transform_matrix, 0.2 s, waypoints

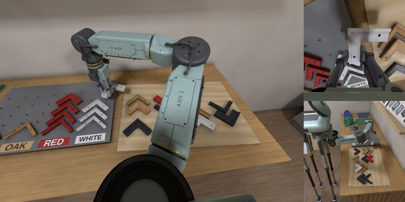R 696 158 90, -1 0 -100, -39 -92 1, 29. Base. Head -8 50. Camera 232 -11 525, 64 -9 -77, -14 -99 0
matrix: 0.922 -0.387 -0.007 0.696 -0.387 -0.922 -0.004 0.158 -0.005 0.007 -1.000 0.090; gripper: 0.029
base: 0.000 0.000 0.000
head: -0.141 0.872

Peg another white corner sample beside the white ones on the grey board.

matrix: 0.713 -0.702 -0.003 0.705 -0.702 -0.713 0.000 0.247 -0.003 0.002 -1.000 0.074; gripper: 0.021
head: -0.139 0.871
